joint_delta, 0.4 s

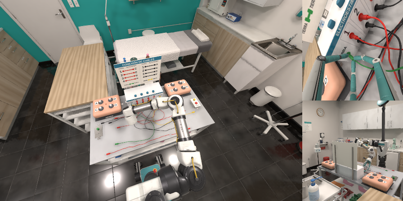R joints 108 14 -112 98 -134 71 101, 701 35 56, 76 -3 -65, -65 3 -76, 17, tips 0 -24 199, 7 6 200, -8 8 201. Torso joints 262. Base. Camera 146 -23 974, 53 -15 -84, -27 -96 0

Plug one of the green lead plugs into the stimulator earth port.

R500500503478505488482487t500500500i492497497m508496497
